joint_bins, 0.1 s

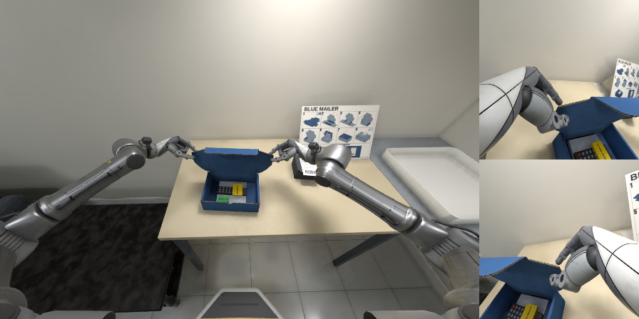R joints 24 52 -35 121 45 -39 81, 623 -141 197, 4 82 -57, 100 -5 0, 12, tips 15 31 134, 17 70 136, 7 47 80, -11 44 71. L joints 26 58 -30 113 75 -36 55, 641 201 196, -5 -82 -57, -100 5 0, 11, tips 15 -31 134, 16 -70 135, 7 -47 81, -11 -43 71. Torso joints 765. Base. Head 0 45. Camera 137 0 666, 70 0 -71, 0 -100 0

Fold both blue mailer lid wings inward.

128 128 128 128 128 128 128 29 128 128 128 128 128 128 128 128 128 128 128 128 128 128 128 128 127 128 129 27 128 128 128 128 128 128 128 128 128 128 128 128 128 128 128 128 128 128
